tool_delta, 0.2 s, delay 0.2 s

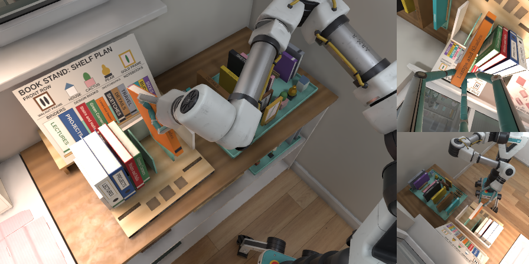R -121 613 451, -46 70 55, -77 0 -64, 15, tips 0 -25 199, 6 6 196, -4 6 196. Base. Camera 1007, 0 85 52, 100 0 0

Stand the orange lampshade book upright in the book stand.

R523553496499489501513t500542483i490472489m503472492 B500500500
